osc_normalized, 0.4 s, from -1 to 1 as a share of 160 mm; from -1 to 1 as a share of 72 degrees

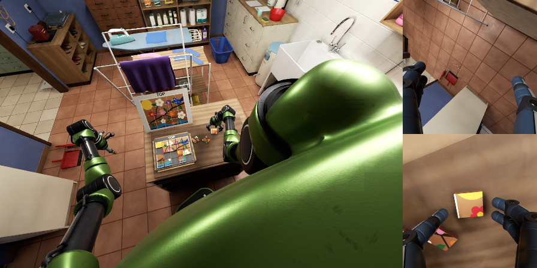R 467 -458 50, 0 0 -100, -59 -81 0, 66, tips 0 -42 145, 12 41 147, -12 41 146. L 728 220 214, 48 0 -88, -88 0 -48, 126, tips 0 75 145, 12 -74 147, -12 -74 147. Base. Head -37 61. Camera 88 -41 987, 38 -29 -88, -60 -80 0

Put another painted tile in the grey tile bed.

[-0.002, 0.000, -0.048, 0.000, 0.000, 0.000, 0.05, 0.000, 0.033, 0.000, 0.000, -0.029, 0.000, 0.000, -0.033, 0.000, -0.001, 0.003, 0.000, 0.000, 0.000, 0.000, -1.00, 0.000, 0.000, 0.000, 0.000, 0.000, 0.000, 0.000, 0.000, 0.000, 0.000, 0.000, 0.000, 0.000, 0.000]
